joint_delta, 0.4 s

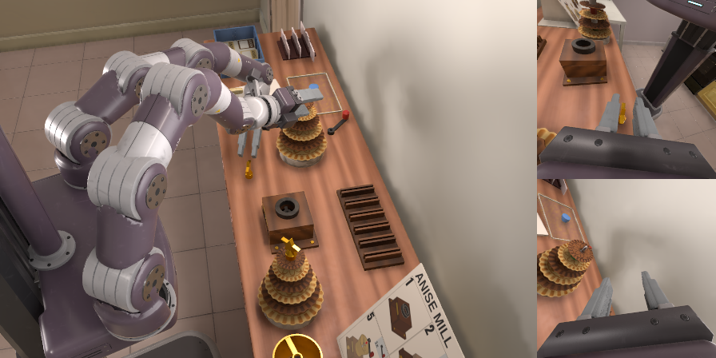R joints -42 25 33 84 44 -40 88, 577 136 266, 92 22 -33, 39 -34 86, 52. L joints 21 70 22 41 -151 -102 -156, 443 224 86, -50 -71 -49, -82 58 0, 26. Torso joints 777. Base. Camera 96 -701 1035, 27 63 -73, 90 -43 -3

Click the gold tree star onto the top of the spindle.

L502501505502504514499500 B500500500
